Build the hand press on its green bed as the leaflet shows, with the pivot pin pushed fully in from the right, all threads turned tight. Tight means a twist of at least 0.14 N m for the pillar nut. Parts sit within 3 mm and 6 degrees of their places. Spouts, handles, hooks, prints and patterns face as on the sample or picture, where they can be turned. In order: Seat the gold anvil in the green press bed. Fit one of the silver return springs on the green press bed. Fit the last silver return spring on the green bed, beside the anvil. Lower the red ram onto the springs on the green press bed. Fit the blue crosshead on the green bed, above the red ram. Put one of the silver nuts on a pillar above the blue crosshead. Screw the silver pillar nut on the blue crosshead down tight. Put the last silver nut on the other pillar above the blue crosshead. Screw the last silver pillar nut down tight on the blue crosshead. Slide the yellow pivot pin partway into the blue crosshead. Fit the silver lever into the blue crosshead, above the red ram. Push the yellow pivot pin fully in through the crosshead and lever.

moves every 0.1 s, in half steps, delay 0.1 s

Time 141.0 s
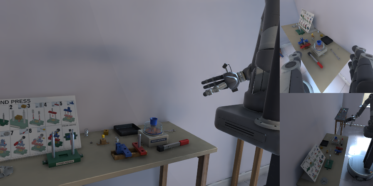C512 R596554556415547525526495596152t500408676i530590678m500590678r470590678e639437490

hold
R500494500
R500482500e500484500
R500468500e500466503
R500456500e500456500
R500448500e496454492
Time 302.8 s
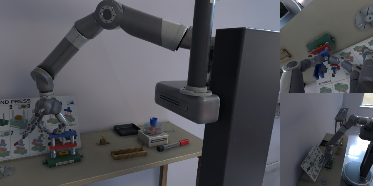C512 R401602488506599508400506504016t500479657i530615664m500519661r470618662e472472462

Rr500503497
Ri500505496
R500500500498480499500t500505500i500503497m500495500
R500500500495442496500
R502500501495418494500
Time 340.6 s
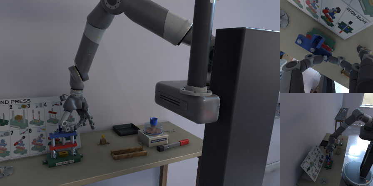C512 R422602499490599500545505589014t500478658i530602673m500516659r470605671e477457457

R499500502507410500500t500501500i500513492r500511493
R499498502507416500500i500517489r500514491
R500498500504450501500t500502500i500515489r500513490
R500500500502484501500i500511492m500501501r500509493
Ri500507494r500505496
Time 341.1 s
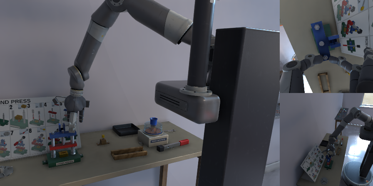C512 R422602499489599499479499598015t500479658i530620661m500517660r470619662e480455467

hold
Rr500504496
R502500501
Rr500503497
R503500502r500504496
hold
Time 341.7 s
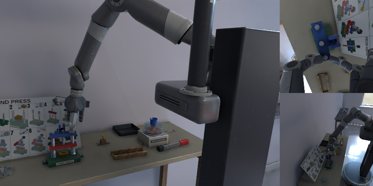C512 R422602500489599499480499598015t500480658i530624657m500518660r470621660e480455467

hold
R500500500
hold
R500500500503480500500m500495500r500503497
R500500500507442500500
R500500500510418500500m500495500
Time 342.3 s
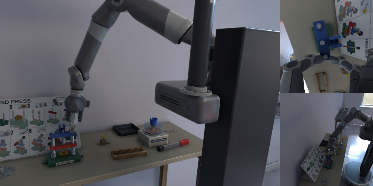C512 R422602500489599499468497595013t500480658i530624657m500516660r470621660e481455468

R500500500510410500500m500495500
R498498499507430500500m500495500
R498498496503468500500t500501499m500498498
R500500497497514500500t500503499i500496503m500496497r500502498
R501500498493558500500i500494505r500500499
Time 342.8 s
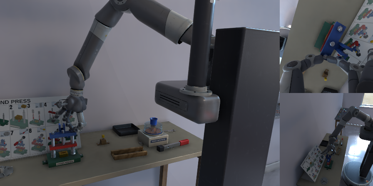C512 R422602500489599499426492566008t500480657i530623658m500512660r470620661e483454474

R503500500491584498500t500504499i500494505m500495498r500499500
R503502500490590500500i500495504
R503502500490592500500i500495504m500495498r500502498
R501502498491592498500t500504498i500494504m500494497r500503498
R500502500491590498500i500494505m500493497r500503498e485512454
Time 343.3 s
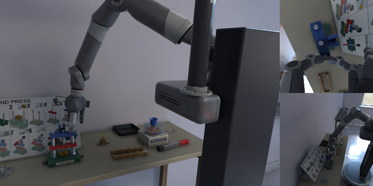C512 R422602500489599499492500600007t500481658i530616664m500511659r470614666e480455467

R500502500490588500500t500505497i500494504r500502498
R500502500490590500500t500506497i500494504m500492497r500500499
R499502502491590498500r500498501
R499500502491590498500t500507496i500495503m500491496r500494504
R499500502493590500500i500495503r500492505
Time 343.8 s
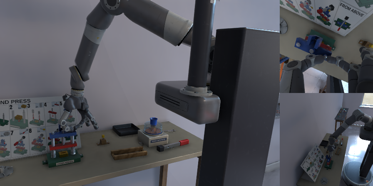C512 R423602499490599499571508570007t500481658i530608669m500511659r470614665e477458456

R499502504494568501500t500509496i500495503m500489495r500492505
R499502504497532500500t500509495i500495503m500488494r500492505
Ri500495502r500492505
Rt500509495i500495502m500487493r500492504
Ri500495502m500486493
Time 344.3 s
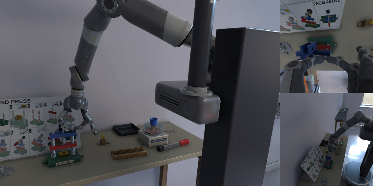C512 R423602499489599499593511536006t500482658i530600674m500511659r470602673e475460450

Rt500505498i500500501m500493497r500499500
Rt500500499i500503499m500499500r500505498
R499502504503478500500t500498500m500501500
R499502504506440499500t500497500m500503500
R499502504508416499500t500496500m500505500
R500502503510410500500m500504500
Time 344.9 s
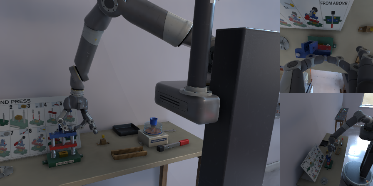C512 R422602499489599499583509555008t500480658i530601673m500512659r470604672e476460452

R500500500509408502500t500497500
R500498500509408502500t500498500
R499498502509410502500t500501500i500510494m500502500r500508495
R498500499509410502500t500502500i500516490r500513491
R498500499507432500500i500516489m500502500r500514490
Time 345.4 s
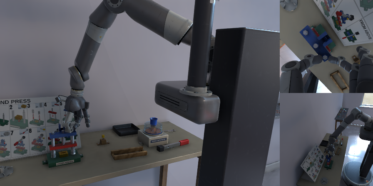C512 R422602500490599499511502599016t500477657i530603673m500516660r470605672e479456463

R500500500503468500500t500502500i500514490r500513490
Ri500509493r500509492
Ri500506495r500506495
Rr500504497
R502500501503482500500t500505500i500501498m500496500
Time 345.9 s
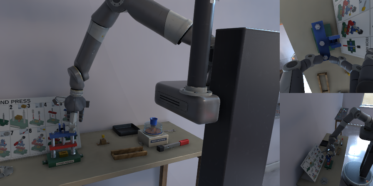C512 R422602499490599499479499598015t500479657i530623658m500518660r470622659e480455467

R500500503507444500500
R499498502509418502500t500501500m500496500
R500498503509410502500t500498500m500496500
R499500502507430500500t500498500m500496500
R500500500503468500500m500496500
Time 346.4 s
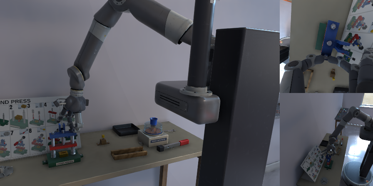C512 R422602500489599500431493572009t500481658i530619662m500513660r470625657e483454473

R501500498497514500500t500502499m500498499e496500489
R501500498493558500500t500504499i500503497m500497498r500497502
R502502497491584498500t500505499i500501499m500496498r500496504
R501502498491590498500i500501499r500496504
R501502498491590498500i500501499m500495498r500493505
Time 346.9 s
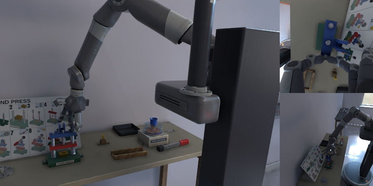C512 R422602500490599499450496586007t500481658i530618663m500512659r470622659e481455470

R500502500490590500500t500504498i500501499m500494497r500495504
R500502500492590501500t500505497i500501499
R499502502491590498500i500501499m500493497r500502499
R499502502491590498500t500506497i500501499r500502498
R498500503491592498500i500501499m500492496r500501499
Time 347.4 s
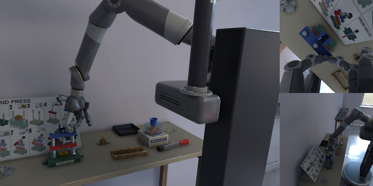C512 R423602499490599499533505594007t500481658i530614666m500511659r470613667e478457460

R499500504491592498500t500507496i500501499m500491496r500499501
R499502504493590500500i500501499r500494504
R500502503494570501500t500509495i500501499m500490495r500494504
R500502503497534500500m500489495r500496502
R499502504t500509495i500502499r500496503
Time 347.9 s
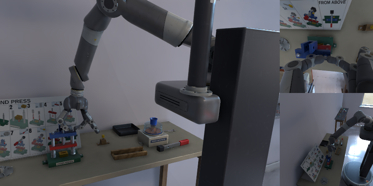C512 R423602499489599499591510541006t500482658i530609670m500511659r470610669e475460450

Rt500510495i500502499m500488494r500494503
hold
Rt500505497i500499500m500493497r500498501
Rt500499500i500499501m500499500r500505497
R501504506503478500500t500498500m500501500
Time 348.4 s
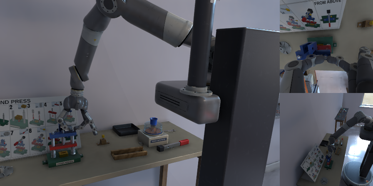C512 R422602499489599499592510537006t500482658i530608670m500511659r470603672e475461449

R501504506506442499500t500497500m500503500
R499502504507418500500t500496500m500505500
R499502502509410502500m500504500
R500500500510408500500t500497500
R500498500510410500500t500498500
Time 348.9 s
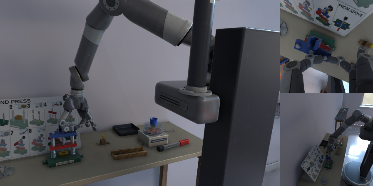C512 R422602500489599499559507580013t500478658i530606672m500515659r470608670e477458457

R500500500509410502500t500499500i500505497m500502500r500503498
R500500500509410502500t500502500i500508495r500510493
R499498502507430500500i500513490r500512491
R498498499503468500500i500511491r500512491
Ri500509493m500501501r500508493
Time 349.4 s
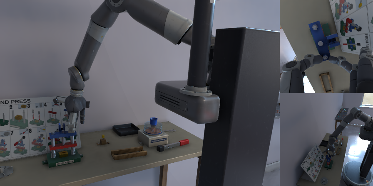C512 R422602500490599499479498598015t500479658i530614666m500517659r470618663e480455466

Rt500501500i500509492r500505496
Ri500509492
R500500503502480501500t500505500m500495500r500503497
R500500503506444502500
R502500501509418502500t500500501m500495500
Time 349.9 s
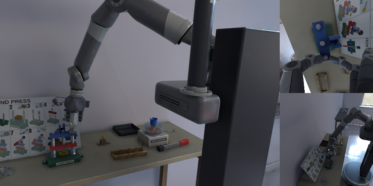C512 R422602499489599499467497594012t500481658i530620661m500516660r470623659e481455469

R502500501510410500500t500499500m500495500
R499500502507430500500t500501499m500497499r500503497
R498500499503470500500t500503498i500502498m500496497r500501499
R500500497498514499500t500505498i500500499m500496497r500499500
R500500497493558500500i500499500m500496498r500499501
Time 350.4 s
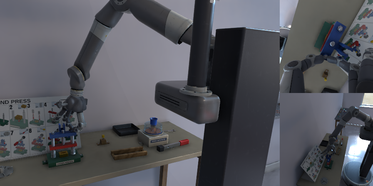C512 R422602500489599499421492561007t500481658i530620661m500512660r470621661e483454475

R501502498490584500500t500503499
R501502498491590498500i500502498r500502499
R500502500491592498500e483508455
R500502500490592500500t500504498i500504497r500499500
R500502500490590500500i500503497m500495498r500497502
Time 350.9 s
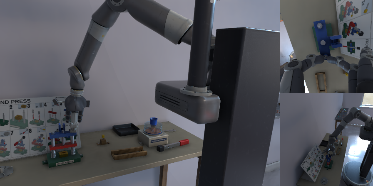C512 R422602499490599499490500600006t500482658i530614666m500512659r470618662e479456464

R499502502491590498500t500505498i500503498m500494498r500495504
R499502502491592498500t500505497i500501499m500494497r500492505
R500502503493592500500t500506497i500501499m500493497r500493505
R500502503491592498500t500507497m500492497
R500502503491592498500t500507496i500500499m500491496r500494503
